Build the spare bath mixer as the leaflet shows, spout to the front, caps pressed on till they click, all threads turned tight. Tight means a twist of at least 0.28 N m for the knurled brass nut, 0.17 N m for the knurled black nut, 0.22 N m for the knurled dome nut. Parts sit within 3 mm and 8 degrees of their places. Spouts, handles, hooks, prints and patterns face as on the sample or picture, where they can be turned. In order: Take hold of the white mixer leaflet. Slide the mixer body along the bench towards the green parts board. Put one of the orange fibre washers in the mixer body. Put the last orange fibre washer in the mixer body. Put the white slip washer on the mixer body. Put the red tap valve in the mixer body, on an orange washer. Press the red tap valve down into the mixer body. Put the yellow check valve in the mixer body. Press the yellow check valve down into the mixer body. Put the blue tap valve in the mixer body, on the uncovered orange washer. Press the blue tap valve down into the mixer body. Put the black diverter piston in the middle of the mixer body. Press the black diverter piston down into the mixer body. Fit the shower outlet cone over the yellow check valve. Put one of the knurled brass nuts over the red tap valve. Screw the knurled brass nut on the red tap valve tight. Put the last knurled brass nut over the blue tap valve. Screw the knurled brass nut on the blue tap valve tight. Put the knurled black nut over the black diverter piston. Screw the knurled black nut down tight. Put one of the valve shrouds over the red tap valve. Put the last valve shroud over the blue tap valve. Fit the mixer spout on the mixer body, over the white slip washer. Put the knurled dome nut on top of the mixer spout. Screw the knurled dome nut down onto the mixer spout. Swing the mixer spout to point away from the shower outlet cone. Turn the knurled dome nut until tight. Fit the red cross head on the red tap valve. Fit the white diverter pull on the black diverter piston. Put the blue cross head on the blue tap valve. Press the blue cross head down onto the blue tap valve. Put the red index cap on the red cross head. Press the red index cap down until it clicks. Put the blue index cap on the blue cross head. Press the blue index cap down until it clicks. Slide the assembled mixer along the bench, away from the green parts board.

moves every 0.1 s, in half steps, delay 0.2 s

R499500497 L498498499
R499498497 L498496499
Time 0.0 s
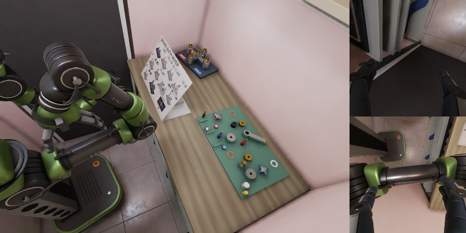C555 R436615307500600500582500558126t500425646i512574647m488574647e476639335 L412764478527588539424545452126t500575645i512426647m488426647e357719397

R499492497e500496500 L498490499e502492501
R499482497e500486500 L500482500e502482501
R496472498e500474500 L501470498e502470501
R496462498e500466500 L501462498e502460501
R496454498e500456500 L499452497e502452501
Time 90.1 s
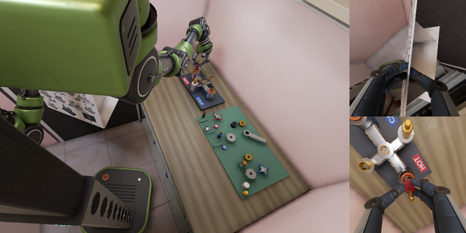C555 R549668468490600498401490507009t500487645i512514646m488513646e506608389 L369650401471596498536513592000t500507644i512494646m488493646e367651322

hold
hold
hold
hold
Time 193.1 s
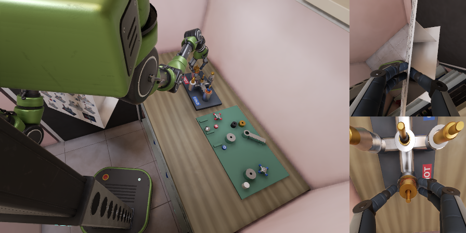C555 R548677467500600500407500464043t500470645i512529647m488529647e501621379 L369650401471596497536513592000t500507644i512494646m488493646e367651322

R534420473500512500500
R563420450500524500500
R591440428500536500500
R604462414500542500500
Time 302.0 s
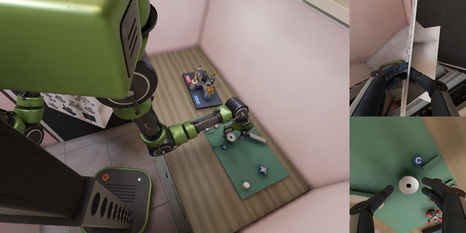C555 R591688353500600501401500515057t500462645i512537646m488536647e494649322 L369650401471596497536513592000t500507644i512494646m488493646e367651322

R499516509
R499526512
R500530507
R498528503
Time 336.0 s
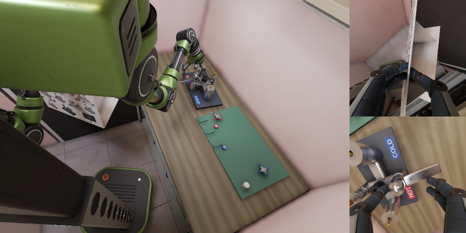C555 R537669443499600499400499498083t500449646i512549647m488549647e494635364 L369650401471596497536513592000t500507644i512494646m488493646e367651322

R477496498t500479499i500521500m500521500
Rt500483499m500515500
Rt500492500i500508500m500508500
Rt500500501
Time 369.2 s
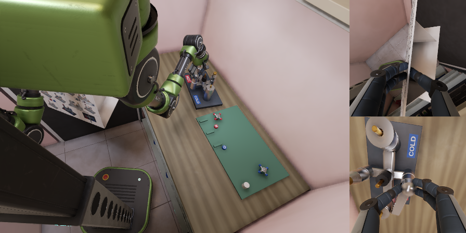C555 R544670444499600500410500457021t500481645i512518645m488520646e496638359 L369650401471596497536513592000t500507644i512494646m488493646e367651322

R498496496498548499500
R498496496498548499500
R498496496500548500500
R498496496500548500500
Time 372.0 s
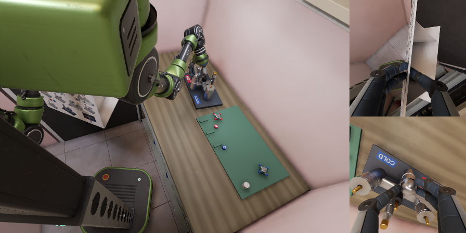C555 R544670443500600500422500563029t500477645i512522646m488524646e500627374 L369650401471596497536513592000t500507644i512494646m488493646e367651322

hold
R497498498501496498500
R498498499501468498500t500504500i500497500m500497500
R498498499501436498500t500501500i500499500m500499500
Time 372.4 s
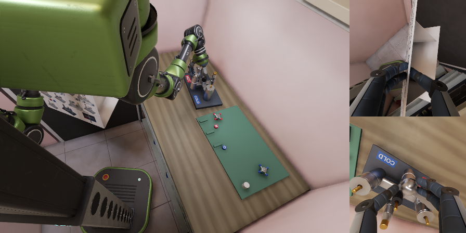C555 R544670443500600500422500563037t500473645i512526646m488527646e500627374 L369650401471596497536513592000t500507644i512494646m488493646e367651322

R501498498500410500500t500504499i500496499m500496499
R500498497500400500500t500499500i500501500m500501500
R500498497500396500500t500498501i500501501m500501501
R500498497501396498500m500501501
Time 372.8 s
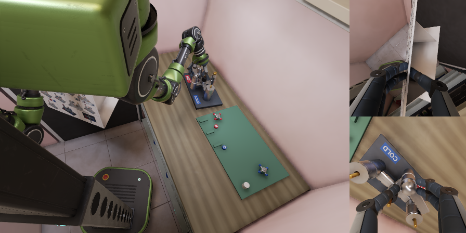C555 R544670443500600500405500532032t500476645i512524646m488524646e498630370 L369650401471596497536513592000t500507644i512494646m488493646e367651322

R500498497501396498500
R498498499501398498500
R498498499501398498500
R498498499503404500500t500505500i500495500m500495500
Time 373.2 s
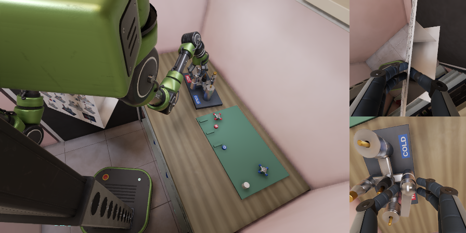C555 R544670443500600500406500466035t500473646i512526647m488526647e496637360 L369650401471596497536513592000t500507644i512494646m488493646e367651322

R500498497503430500500i500494500m500494500
Rt500506500i500494500m500494500
R500498497500486500500t500501500i500494500m500494500
Ri500494500m500499500
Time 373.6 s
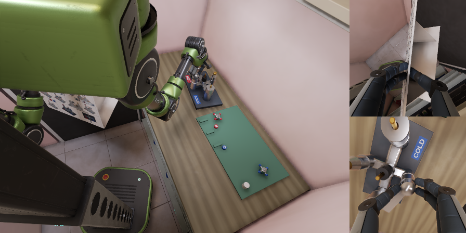C555 R544670444500600501428501430028t500477646i512521647m488521647e496639356 L369650401471596497536513592000t500507644i512494646m488493646e367651322

Ri500497499m500499499
Rt500514495i500492496m500490496
Rt500523491i500485494m500482494
Rt500524489i500484493m500481493
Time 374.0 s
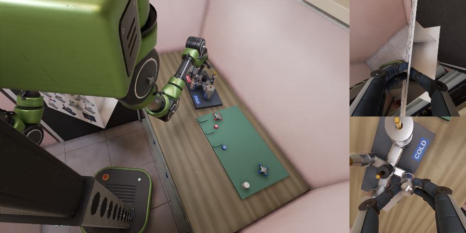C555 R544670443500600500431500428025t500477646i512518647m488520647e496640356 L369650401471596497536513592000t500507644i512494646m488493646e367651322

Rt500523490i500484494
Rt500522491
Rt500525489i500482493m500479492
Rt500527487i500480491m500476490
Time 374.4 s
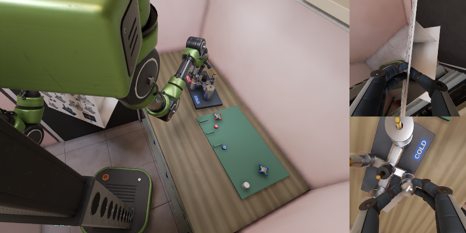C555 R544670443500600500430500428022t500479645i512517646m488519647e496640356 L369650401471596497536513592000t500507644i512494646m488493646e367651322

R498496499t500525489i500482493m500479492
Rt500527487i500480491m500476490
R498496499501508498500t500530485i500477490m500474489
R498496499501522498500t500525489i500481493m500478492
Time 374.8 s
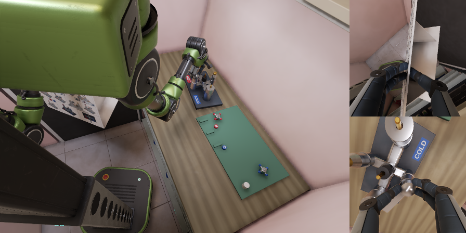C555 R544670443500600500430500428021t500480645i512517646m488519647e496639356 L369650401471596497536513592000t500507644i512494646m488493646e367651322

R497496498501536498500t500521491i500484494m500481493
R497496500501544498500t500524489i500482493m500478491
R498496499501546498500t500527488i500481492m500476490
R498496499501546498500t500530485i500479490m500473488
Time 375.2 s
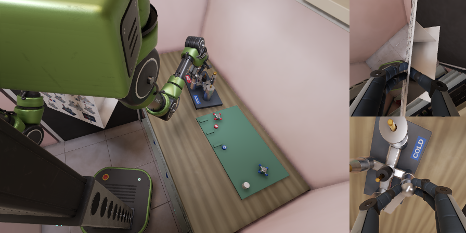C555 R544670443500600500422500438021t500480645i512516646m488519647e496639357 L369650401471596497536513592000t500507644i512494646m488493646e367651322

R498496499501548498500t500529485
R497496500501548498500i500479491
R497496500501548498500
R498496499501548498500
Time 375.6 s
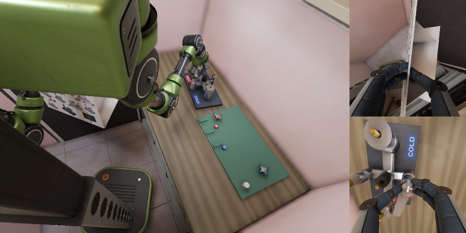C555 R544670443500600500408500460020t500480644i512516646m488520647e496638359 L369650401471596497536513592000t500507644i512494646m488493646e367651322

R498496499501548498500
R500496500500548500500
R499496502500548500500
R500496500501548498500
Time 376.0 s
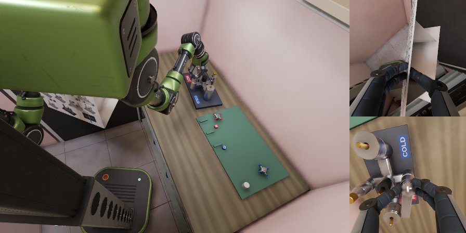C555 R544670443500600500401500486020t500480644i512515646m488520647e496636362 L369650401471596498536513592000t500507644i512494646m488493646e367651322

R500496500500548497500
R500496500500548497500
R500496500500548497500
R500496500501548498500
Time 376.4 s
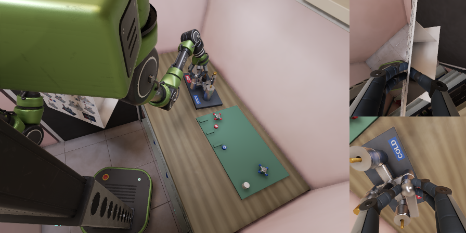C555 R544670443500600500401500513020t500480644i512515646m488520647e496634366 L369650401471596498536513592000t500507644i512494646m488493646e367651322

R502496501501548498500
R502496501501548498500
R502496501500548497500
R502496501498548499500
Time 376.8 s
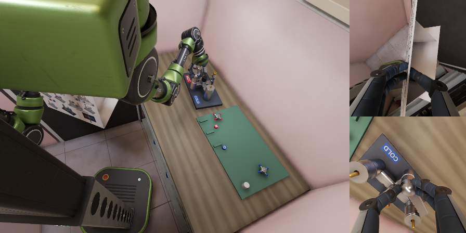C555 R544670443500600500408500539020t500480644i512515646m488520647e497631370 L369650401471596498536513592000t500507644i512494646m488493646e367651322

R503494500498540499500
hold
R503496500501512498500
hold
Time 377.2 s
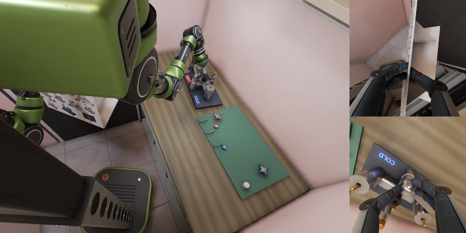C555 R544670443500600500420500560020t500481644i512515646m488520647e499627373 L369650401471596497536513592000t500507644i512494646m488493646e367651322

hold
hold
R500496500t500522491i500484494m500478491
R498496499t500508498i500495499m500492498
